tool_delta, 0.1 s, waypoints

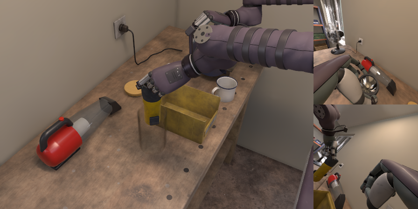R 137 555 977, -74 62 -26, -58 -79 -20, 0, tips 22 46 89, 16 42 140, 6 35 80, -9 32 70, -22 31 63. L -17 553 716, -36 75 55, 85 2 53, 41, tips 15 -2 140, 15 -78 141, 7 -37 65, -9 -36 57, -23 -36 52. Camera 1725, 0 67 74, 100 0 0

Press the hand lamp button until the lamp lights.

R500500500502500500500t500500500i500501501m500499501r500500500l500500500 L456501549499500499484t502473497i502526494m500500500r500500500l500501500
